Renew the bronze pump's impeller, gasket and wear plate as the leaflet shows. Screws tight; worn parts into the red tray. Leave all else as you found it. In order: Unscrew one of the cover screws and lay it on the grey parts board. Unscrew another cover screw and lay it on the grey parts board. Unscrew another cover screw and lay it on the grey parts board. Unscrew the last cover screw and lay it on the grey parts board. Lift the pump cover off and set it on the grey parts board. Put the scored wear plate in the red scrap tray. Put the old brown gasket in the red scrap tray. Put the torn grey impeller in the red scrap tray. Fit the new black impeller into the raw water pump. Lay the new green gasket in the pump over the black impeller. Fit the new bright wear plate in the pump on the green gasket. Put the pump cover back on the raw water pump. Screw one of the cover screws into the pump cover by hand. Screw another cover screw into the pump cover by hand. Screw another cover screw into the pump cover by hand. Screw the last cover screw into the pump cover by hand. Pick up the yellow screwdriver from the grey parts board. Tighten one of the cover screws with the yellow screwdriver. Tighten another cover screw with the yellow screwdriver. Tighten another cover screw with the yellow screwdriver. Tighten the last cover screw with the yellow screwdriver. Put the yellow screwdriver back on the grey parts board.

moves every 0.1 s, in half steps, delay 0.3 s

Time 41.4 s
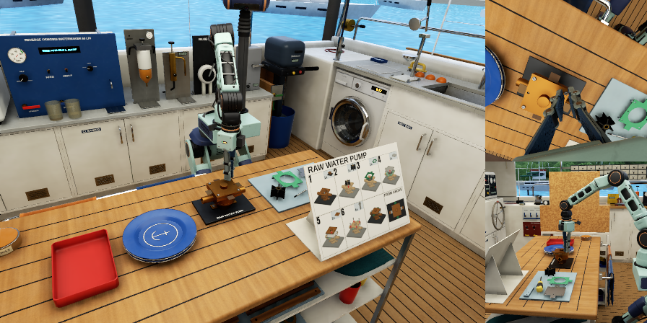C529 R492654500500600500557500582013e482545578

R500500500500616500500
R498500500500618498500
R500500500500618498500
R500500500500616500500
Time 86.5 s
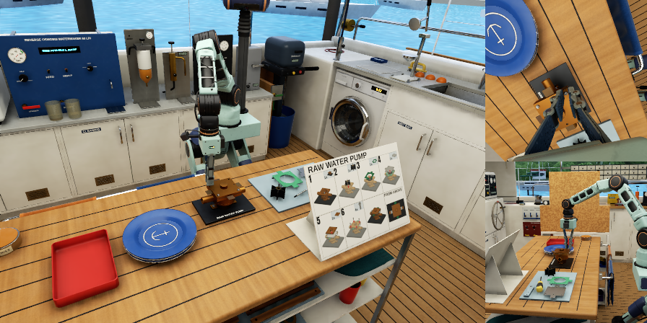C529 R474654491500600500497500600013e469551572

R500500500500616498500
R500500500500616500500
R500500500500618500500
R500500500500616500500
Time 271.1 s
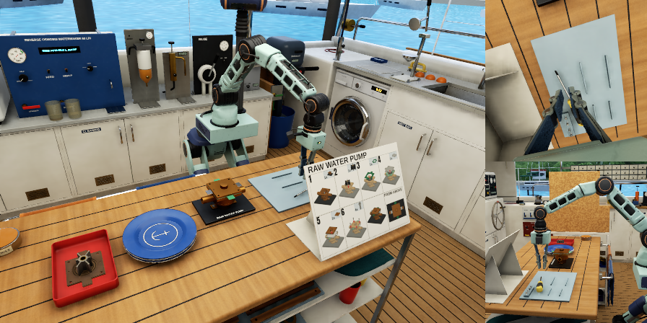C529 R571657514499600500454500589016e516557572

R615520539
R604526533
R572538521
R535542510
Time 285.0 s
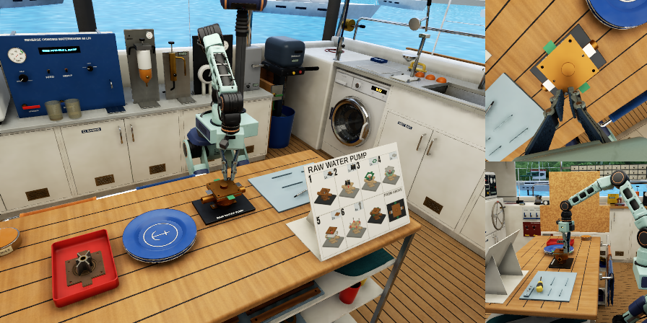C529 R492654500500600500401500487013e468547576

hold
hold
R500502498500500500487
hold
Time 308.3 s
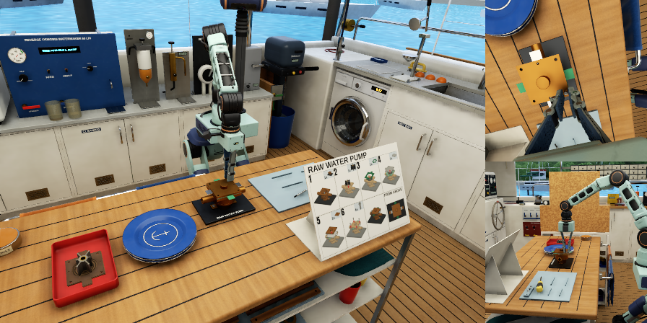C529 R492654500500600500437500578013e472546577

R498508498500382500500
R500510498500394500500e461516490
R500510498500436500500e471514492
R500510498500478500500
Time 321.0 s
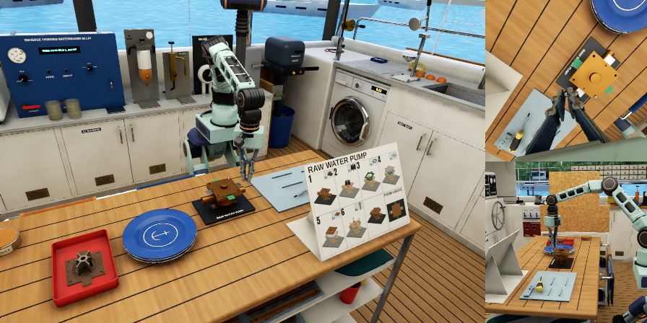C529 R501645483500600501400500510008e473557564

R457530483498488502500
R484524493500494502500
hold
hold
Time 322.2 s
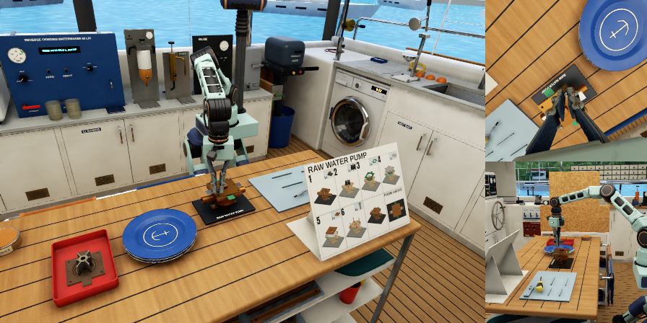C529 R483651474500600500400500492008e465565558

R500504498
R500508498
R500512500
R500514502
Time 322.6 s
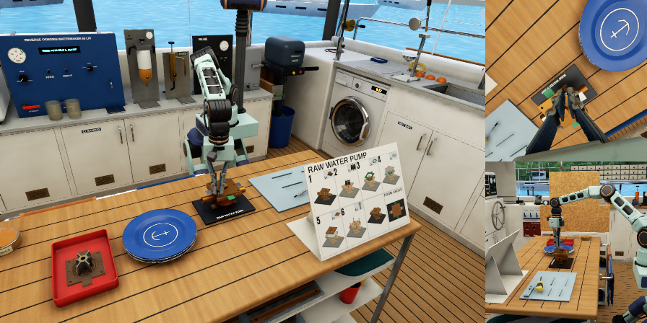C529 R484652474500600500400500492008e465565558

R500512500
R500508500
hold
hold
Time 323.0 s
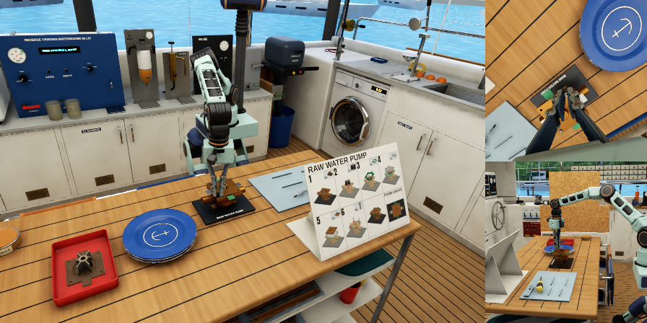C529 R484654474500600500400500492008e465566557

R500502500500548500500
R500502500500596500500
R500504500500614500500
R498504500500614500500
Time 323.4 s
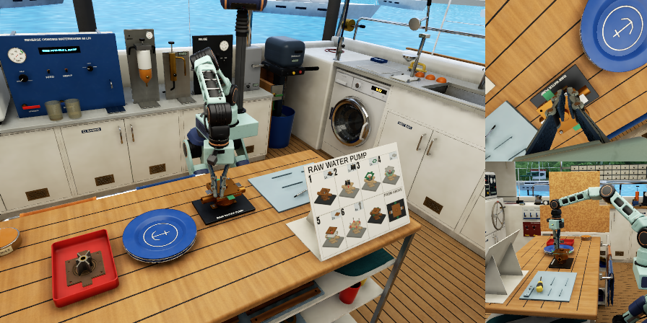C529 R484654474500600500400500505008e466566557

R498504500500614500500
R500504500502616500500
R500504500502614500500
R500504500502618500500
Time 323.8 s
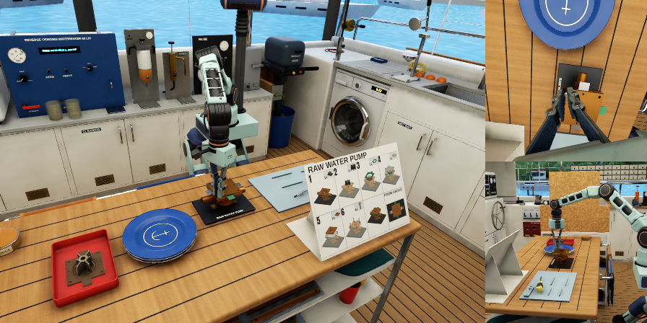C529 R484654474500600500439501580008e471563558

R500504502500618500500
R500504502502616500500
R500504502502614500500
R500504502502614500500
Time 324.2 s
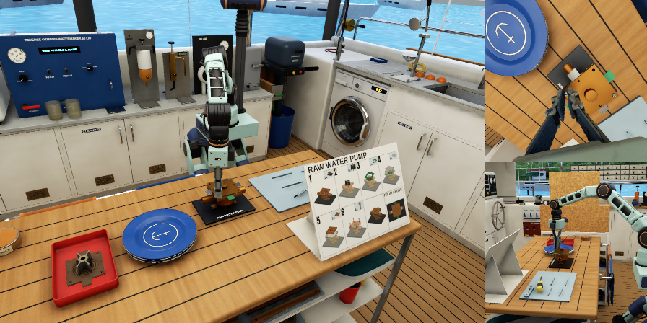C529 R484654474500600499522500598008e477562559

R500504502502616500500
R500504502502616500500
R500504502502618500500
R500504502502618500500
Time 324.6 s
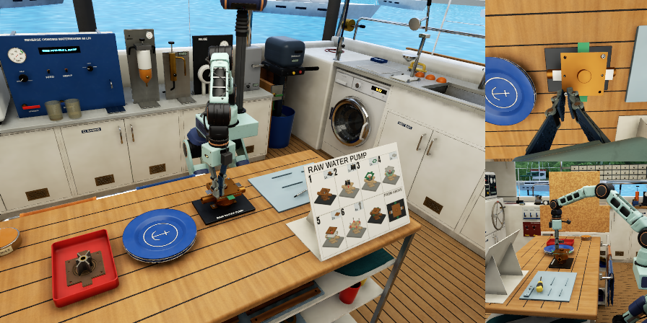C529 R484654473500600500588500548008e482562559

R500504502502614500500
R500504502502614500500
R500506502502614500500
R500506502502616500500
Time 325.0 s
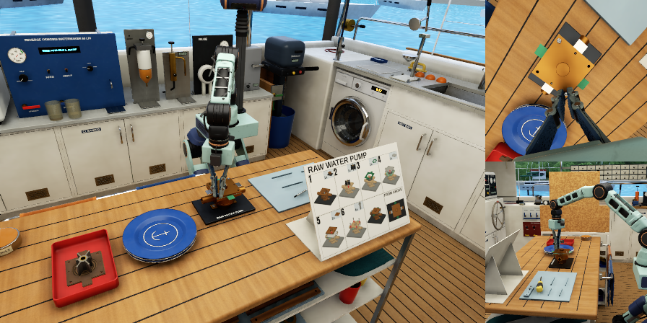C529 R484654473500600500593500463008e487562558

R500506502502616500500
R502506502502616500500
R502506502500616500500
R502506502500616500500
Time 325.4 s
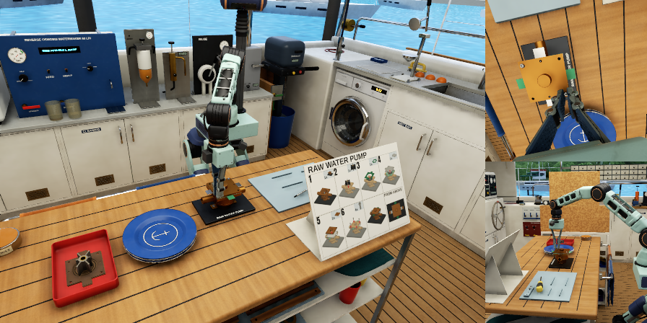C529 R483654473500600500533500406008e492563558

R502506502502618500500
R502506502502614500500
R502506502500614500500
R502506502500616500500
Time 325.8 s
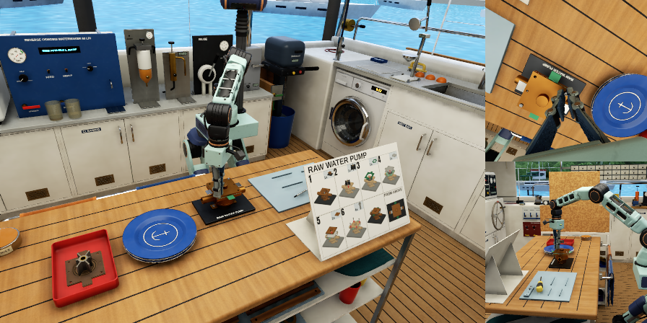C529 R483654473500600500449500414008e498564558

R500506502502616500500
R500506502502608500500
R500506502500566500500
R502506502500526500500
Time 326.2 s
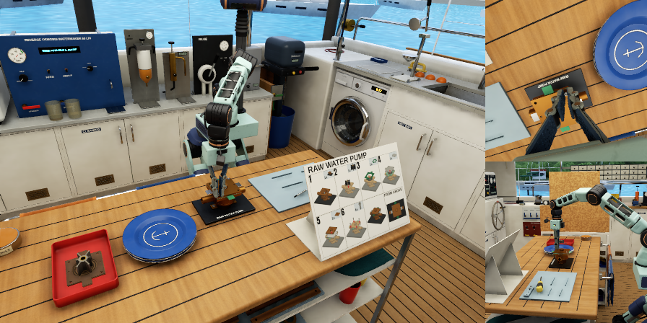C529 R483654473500600500401500483008e503567557

hold
hold
R500506502500498498510
R500506502500498498505
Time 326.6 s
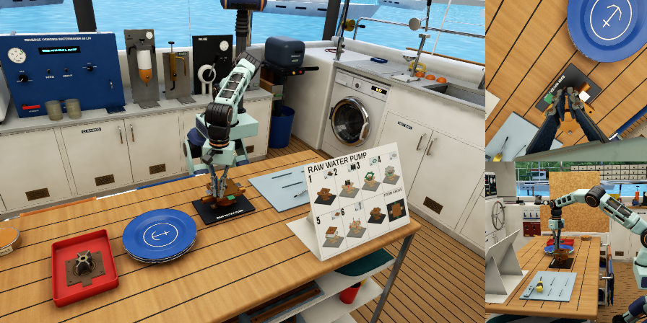C529 R483654473500600500401500514008e505568557

hold
R500508502502498500500
R500508502502490500500
R500506502502450500500
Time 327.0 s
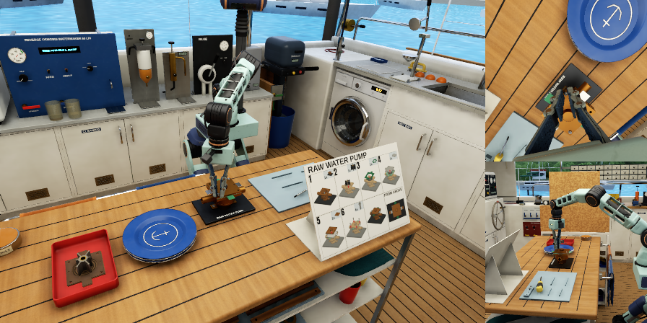C529 R483654473500600499401500514012e505567558

R500506502500406500500
R500504500498384500500
R502504498500380500500
R498504500500378500500
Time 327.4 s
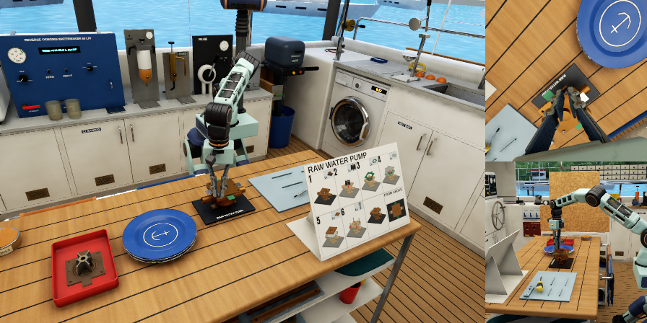C529 R483654474500600500402500479013e502566558

R498504500500380500500
R500504500500382500500
R500504500500382500500
R500504500500382498500
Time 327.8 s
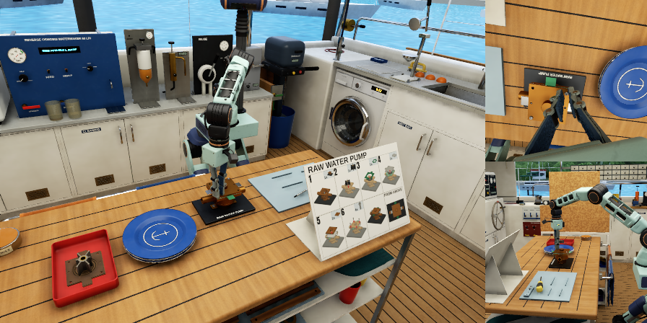C529 R484654474500600500455500410013e497564558

R498502500500382500500
R500504498498382500500
R500502498498380500500
R498502498500382500500
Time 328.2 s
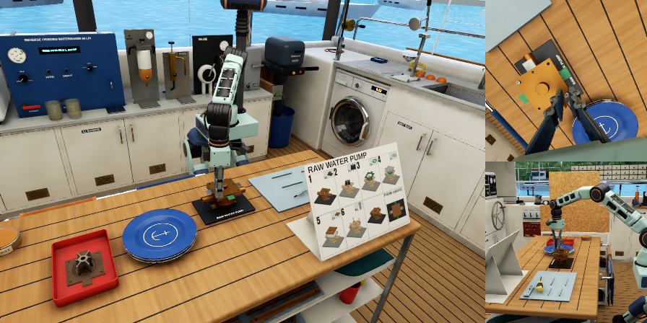C529 R484654474500600501540501409013e492563558

R498502498500384500500
R500502498500382500500
R500502500500382500500
R500502500500382500500
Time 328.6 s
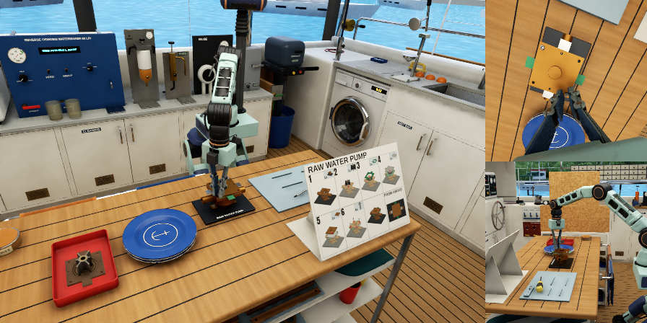C529 R484654474500600500597500474013e487562559

R498502500500382500500
R500502500500380500500
R498502500500382500500
R498502500500382500500
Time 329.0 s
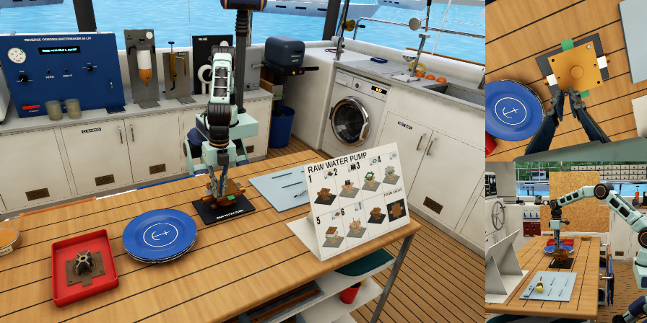C529 R484654474500600500581500558013e481562558

R498502500498380500500
R500502500498382500500e468504500
R500502498500382500500
R500502498500382500500
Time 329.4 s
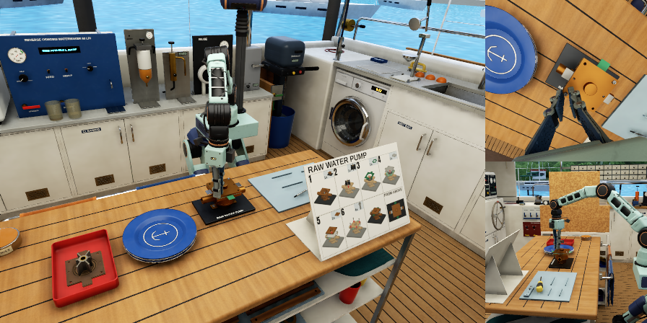C529 R484654474500600500506500600013e476562558

R500502498498382500500
R500502500498382500500
R500502500500388500500
R500502500500416500500
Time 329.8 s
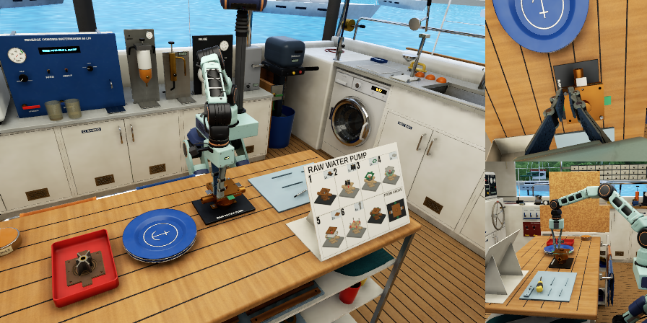C529 R484654474500600500427500568013e470564558

R498502498500444500500
R500504500500458500500
R500504500500462500500
R500504500500462500500e482508499
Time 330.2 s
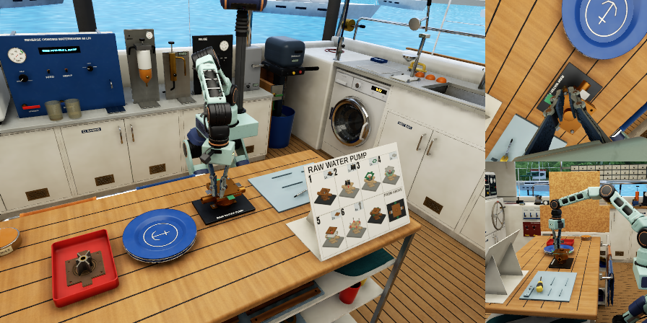C529 R484654474500600500401500510013e466565557

R500504500500464498500e456524495
R498504500500478498500e458526495
hold
hold
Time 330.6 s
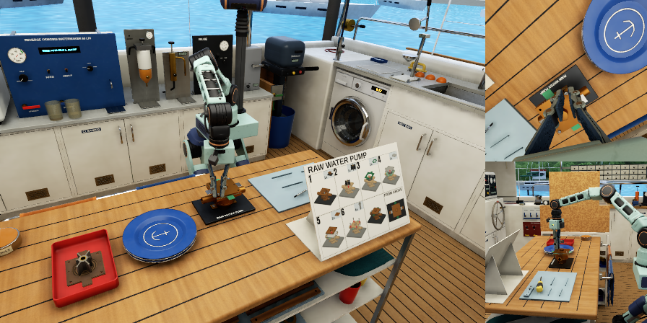C529 R484654474500600500402500482013e461568557

hold
R502504498500500500494
R502504498500500500494
R500504500500502500489
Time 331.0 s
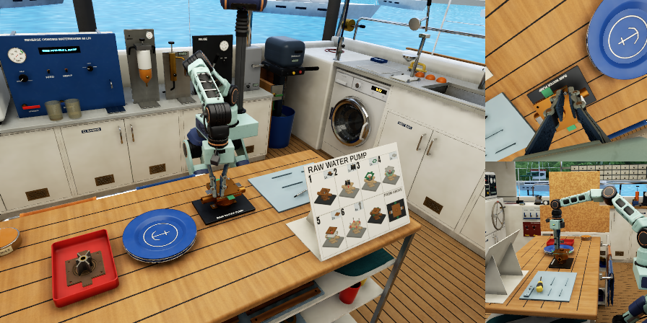C529 R483655474500600500402500478013e459569557

hold
hold
hold
R498502498500524500500
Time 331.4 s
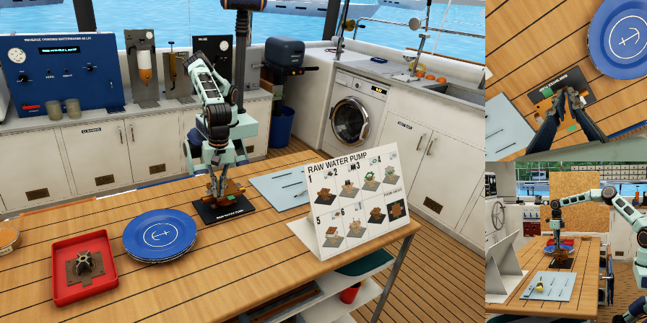C529 R484655474500600500403500478008e459570557

R500502498500570500500
R500502498500606500500
R498502498500618500500
R498502498500620500500
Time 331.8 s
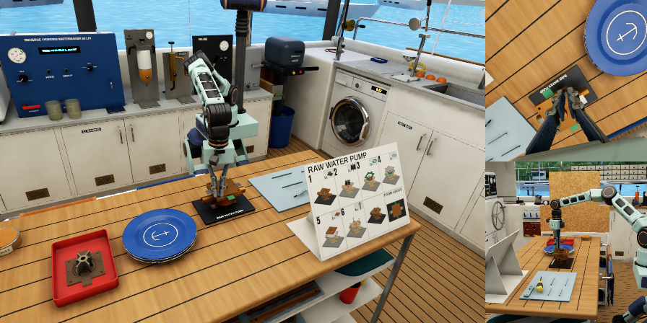C529 R484655474500600500400500501008e461569557

R498502500500622500500
R498504500500622500500e518490503
R496504500502622500500
R496504500502622500500
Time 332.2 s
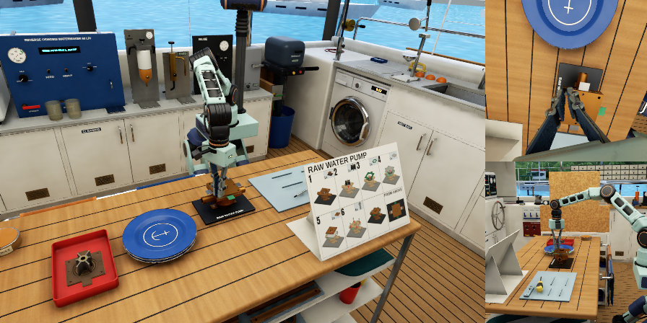C529 R484655474500600500436500577008e466566558

R496504500500622500500
R496504502500620500500
R496504502502624500500
R496504502502622500500
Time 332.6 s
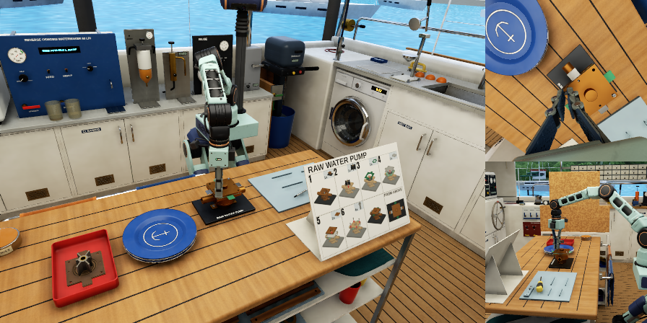C529 R484655473500600500519500598008e471564558

R498504504500622500500
R498504504502622500500
R498504504502620500500
R498506504502622500500
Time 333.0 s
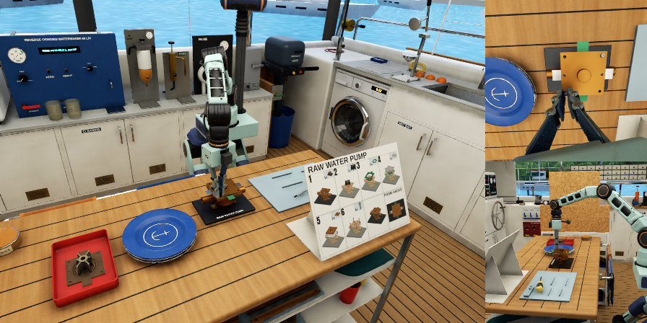C529 R484655473500600500589500546008e476562558

R500506504502622500500
R500506504502622498500
R500506504502622498500e518498501
R502506504502620500500
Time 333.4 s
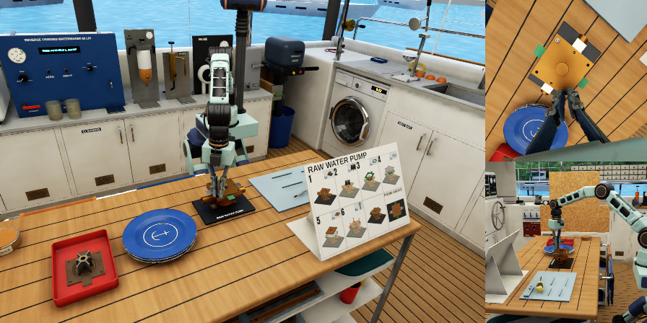C529 R483654473500600500592500461008e482562558

R502506504500620500500
R502506504500620500500
R502506504502620498500
R502506502502622498500
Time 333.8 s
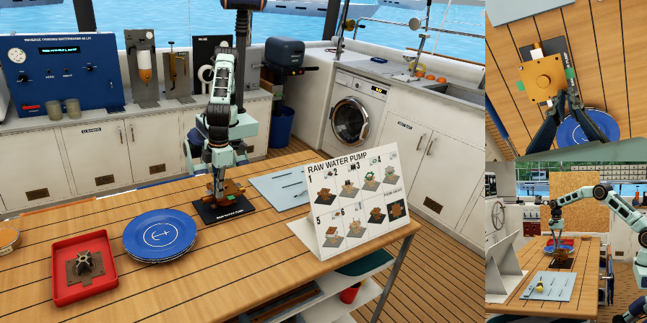C529 R483654473500600500527500404008e487562558

R502508502500622500500
R502508502500620500500
R502508502500620500500
R502508500500606500500
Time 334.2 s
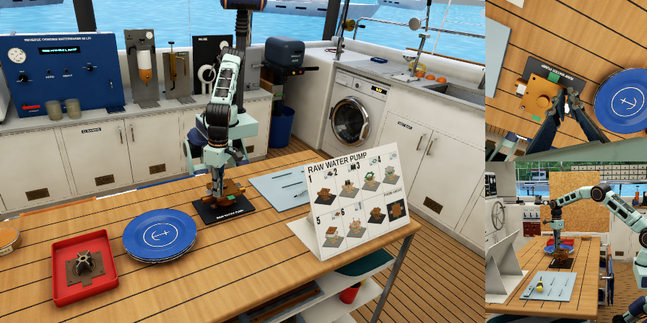C529 R483654474500600500442500419008e493563558

R502508500500578500500
R502508500500552500500
R502508500500542500500
R500508500500542498500
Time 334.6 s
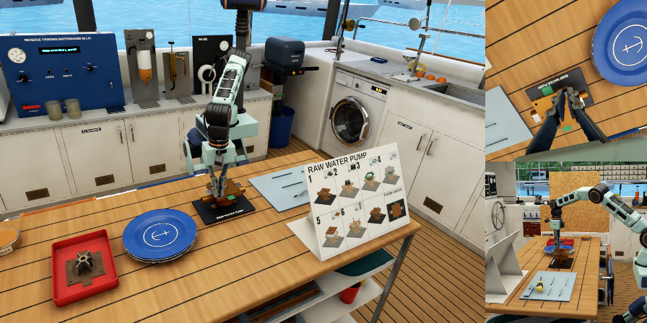C529 R483654474500600500402500478008e497564558

R500510502500542498500e524512496
R500508500500534500500e544520495
R500508500500520500500e534516496
hold
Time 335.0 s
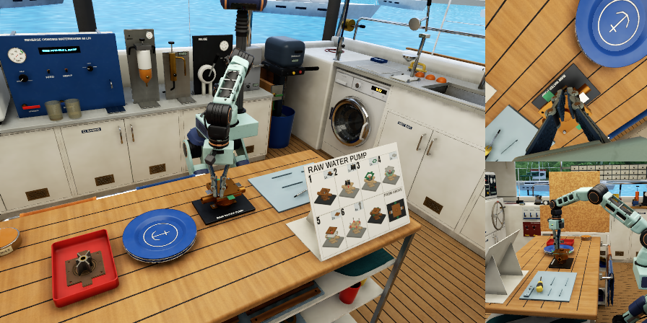C529 R483654474500600500400500508008e500566558

hold
R500508500500502500510
R500508500500502500505
hold
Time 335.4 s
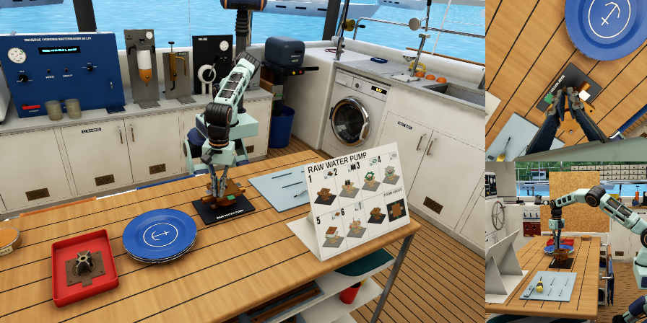C529 R484654474500600500401500516008e504567557

hold
R502508500500494500500
R502508500500456500500
R502508500500410500500
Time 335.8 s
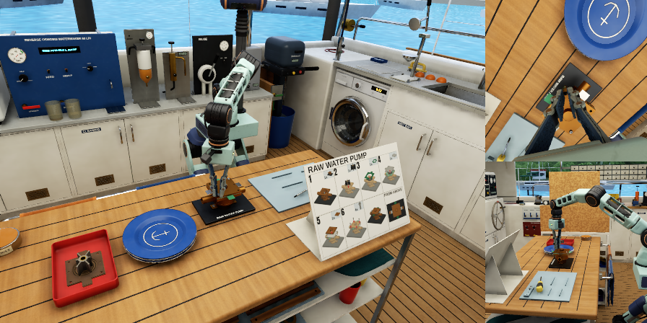C529 R483654474500600500401500516012e504567557

R500506498500386500500
R500506498500382500500
R500504500500380500500
R498504500498382500500
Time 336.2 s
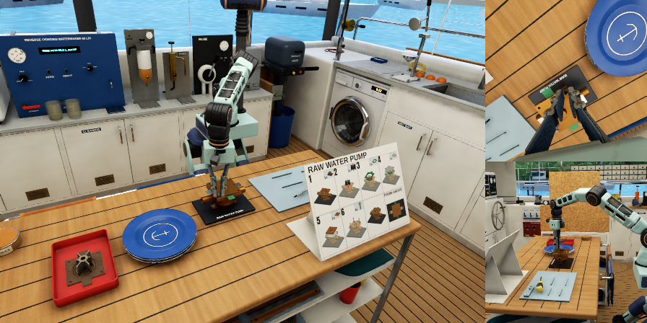C529 R484654474500600500407500463013e501566558

R500504500498380498500
R500504500500380500500
R498504498500380500500
R498504498500382500500
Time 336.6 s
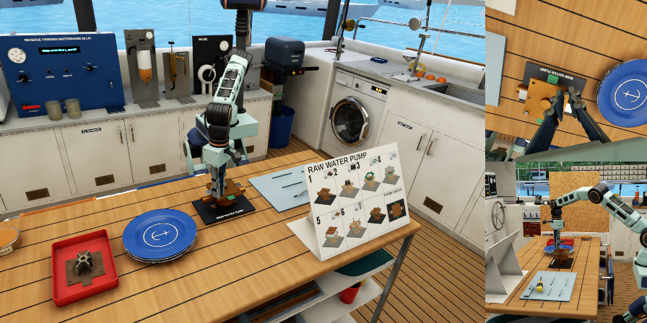C529 R484654474500600500471500404013e496563558

R498504498498382500500
R498504498498382500500
R500504498500380500500
R500504498500380500500
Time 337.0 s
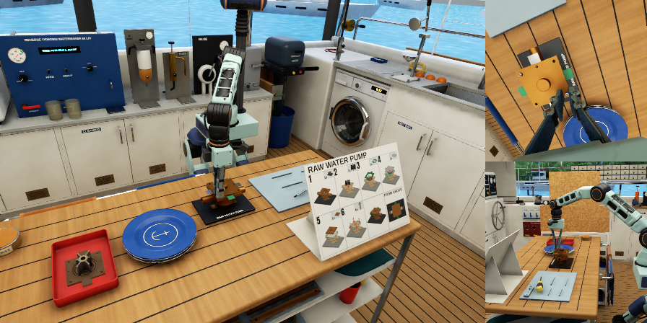C529 R484654474500600500556500417013e491562558

R500504498500380500500
R498504500500382500500
R500504500500380500500
R498504500500382500500
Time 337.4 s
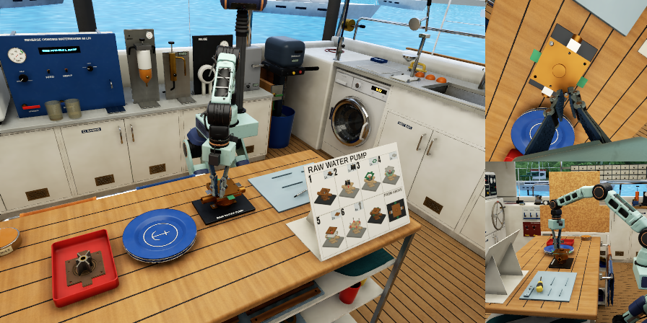C529 R484654474500600500600500491013e485562558

R498504500500382500500
R498504500500382500500
R498502500498382500500
R498502500498382500500
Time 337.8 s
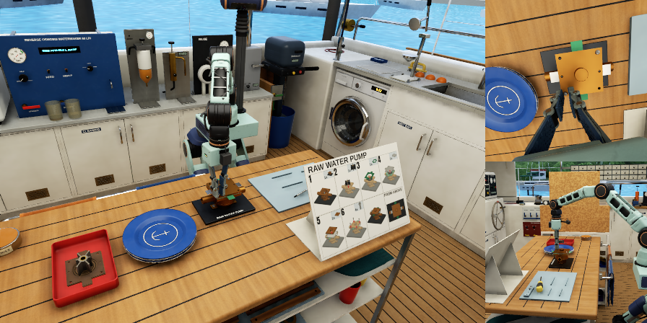C529 R484654474500600500569500572013e480562558

R498502500500382500500
R500502498500382500500
R500502498498382500500
R500502498498380500500
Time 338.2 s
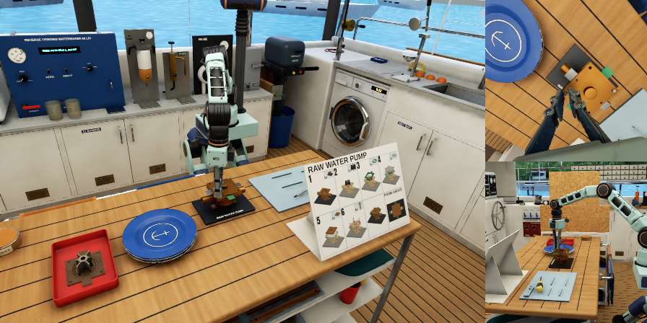C529 R484654474500600500488500599013e474563558

R500504500498380500500
R500504498498386500500
R500504500500410500500
R500504498500442500500
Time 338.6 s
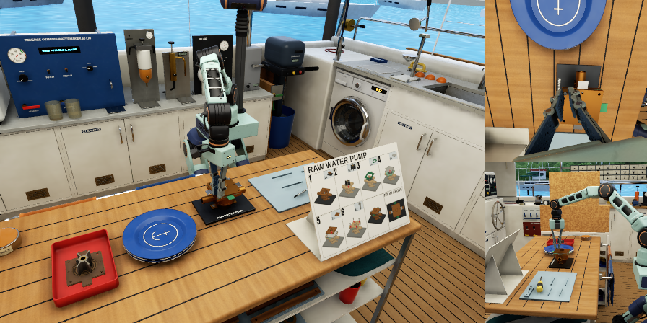C529 R484654474500600500415500553013e469564558

R500504498500458500500
R500504498500462500500
R500504498500462498500e478510499
R500506502500462498500e454524495
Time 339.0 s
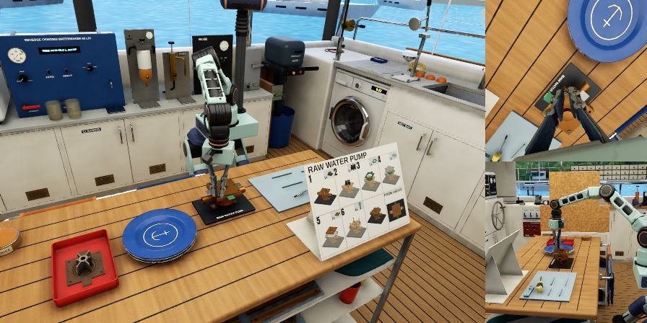C529 R484654474500600500400500504013e467565557

R498504500500474500500e454528495
hold
hold
hold
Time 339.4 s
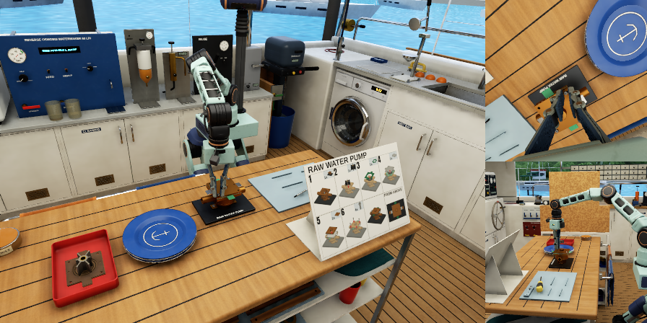C529 R484655474500600500402500478013e460569557

R500504498500502500487
hold
hold
hold
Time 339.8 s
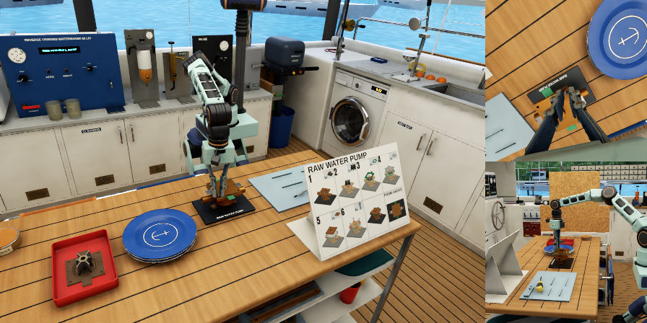C529 R484655474500600500402500478012e459570556

R498504500500520500500
R498504500500564500500
R498504498500602500500
R498504498500620500500
